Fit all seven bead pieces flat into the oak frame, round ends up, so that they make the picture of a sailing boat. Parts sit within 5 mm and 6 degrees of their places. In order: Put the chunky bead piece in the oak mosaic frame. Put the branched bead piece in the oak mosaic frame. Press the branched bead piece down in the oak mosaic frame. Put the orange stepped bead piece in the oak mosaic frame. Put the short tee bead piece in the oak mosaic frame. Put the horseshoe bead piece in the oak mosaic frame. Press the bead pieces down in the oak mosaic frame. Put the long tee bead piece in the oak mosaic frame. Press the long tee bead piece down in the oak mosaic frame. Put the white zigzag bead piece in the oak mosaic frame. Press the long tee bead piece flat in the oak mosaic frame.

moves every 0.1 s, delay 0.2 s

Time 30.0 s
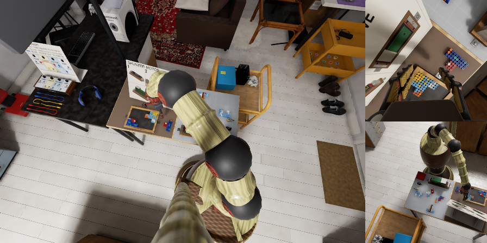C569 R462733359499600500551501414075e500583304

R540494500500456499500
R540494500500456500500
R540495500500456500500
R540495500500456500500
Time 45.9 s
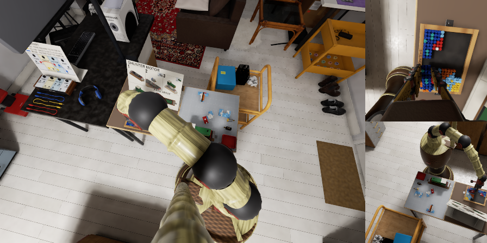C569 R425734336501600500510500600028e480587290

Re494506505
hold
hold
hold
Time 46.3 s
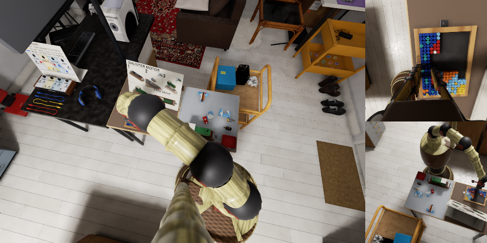C569 R423737336500600500521500598028e479590290

R500498499
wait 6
R500498498
hold
R500500498
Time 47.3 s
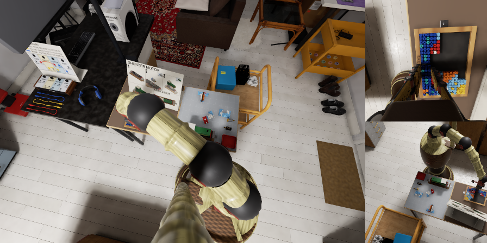C569 R422737336500600500520500598028e478590290

R500501498
R500502499
R500501499
R501501499
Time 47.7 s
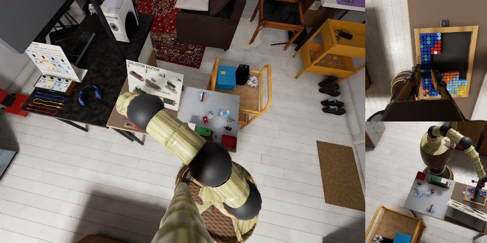C569 R422737336500600500520500598028e478591290

R501500499
R501501499
R501502499
R502503498
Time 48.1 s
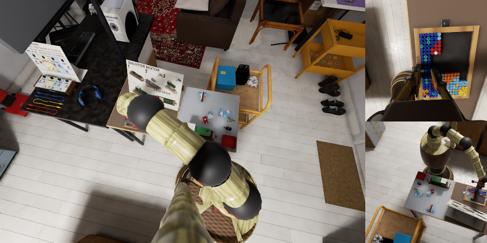C569 R422739336500600500520500598028e478591291

R502502498
hold
hold
hold
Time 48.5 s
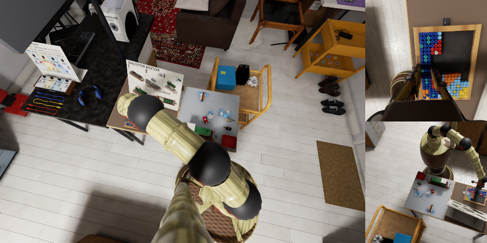C569 R422740336500600500520500598028e477593291

R501498498500500500517
hold
hold
hold
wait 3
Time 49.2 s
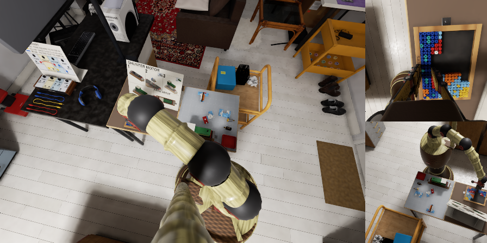C569 R422740336500600500520500598033e477592291

hold
R504495500
R510489501
R521485504500502500500
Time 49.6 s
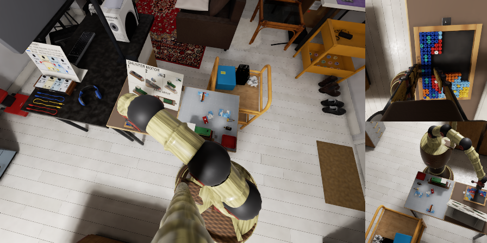C569 R422740336500600500520500598045e477593291

R534485507500506500500
R546488510500512500500
R553491511500516500500
R557493512500518500500
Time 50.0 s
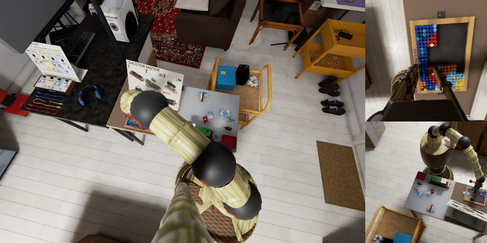C569 R430736338500600500524500597045e482587292

R559495512500519499500
R559496512500519499500
R558497512500519499500
R558498512500519499500
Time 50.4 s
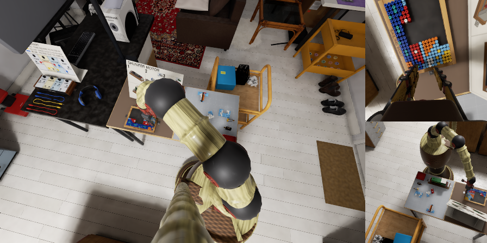C569 R452734343499600500546500589045e494579296

R558498512500519499500
R559499511500519499500
R558499512500519499500
R558499511500519499500
